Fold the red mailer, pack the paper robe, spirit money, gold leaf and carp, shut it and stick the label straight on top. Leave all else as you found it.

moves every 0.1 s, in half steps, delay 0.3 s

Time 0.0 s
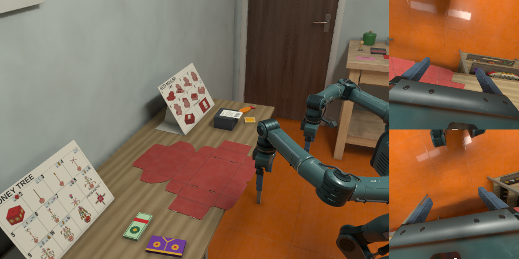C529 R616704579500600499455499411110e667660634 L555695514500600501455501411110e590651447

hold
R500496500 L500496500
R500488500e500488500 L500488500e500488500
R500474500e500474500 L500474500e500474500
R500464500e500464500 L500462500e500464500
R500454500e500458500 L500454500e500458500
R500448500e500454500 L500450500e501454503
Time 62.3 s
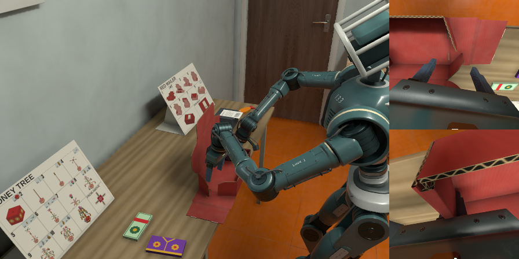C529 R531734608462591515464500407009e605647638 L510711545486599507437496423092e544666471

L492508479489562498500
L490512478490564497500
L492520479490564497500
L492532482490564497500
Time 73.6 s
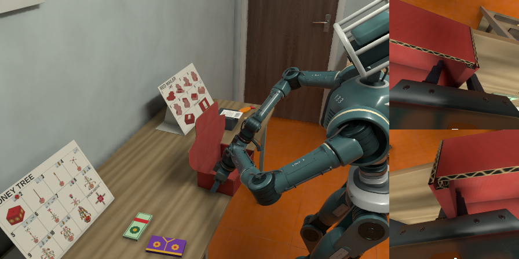C529 R536734608463591517462502407011e607647640 L511732552465592517457500410051e545668471

hold
L495504501
L495504501500500500460
L495504501500500500460
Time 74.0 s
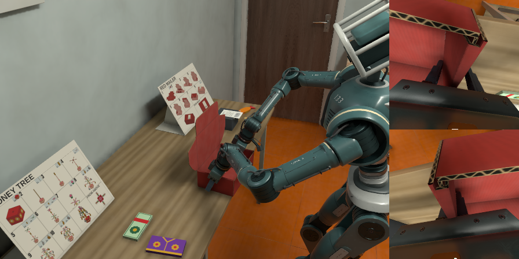C529 R536734608463591516462501407011e607647640 L508732554466592519453501412051e545668472

L496504500499500502460
L492504493497498501460
L488504488497496501466
hold
hold
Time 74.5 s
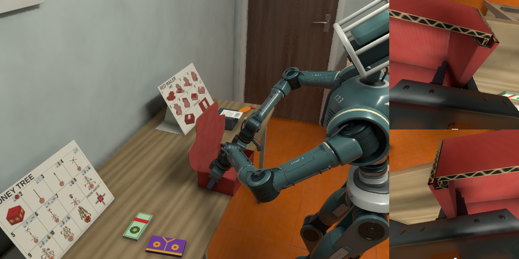C529 R536734608463591516463501407011e607647640 L509732556467592521452502413028e545668473

hold
hold
hold
L495510501502502501497
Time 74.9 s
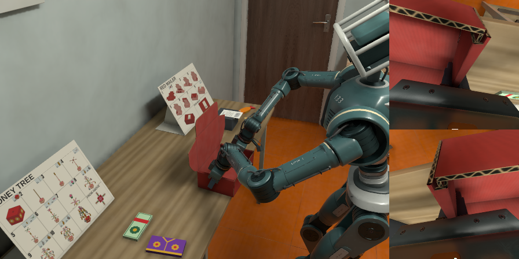C529 R536734608463591517462502407011e606647639 L508732553466592518454500411009e545668472

L496518500
L496522500e502502497
L497530498501502503505e502504497
L498536496
L500540496
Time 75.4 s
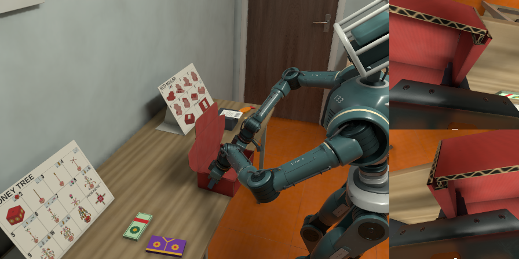C529 R536734608463591517462502408011e606647639 L508732554465592518454500411009e545668472

L501544494498502499500
L501544494
L501544494
hold
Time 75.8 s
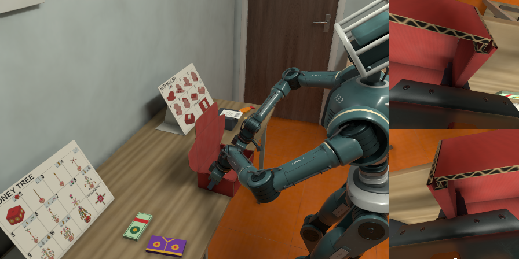C529 R536734608463591517462502408011e606647639 L507734554463591519454500411010e545668472

L501542494499504502500
hold
hold
R504528500496506502500 L500528496498502499490
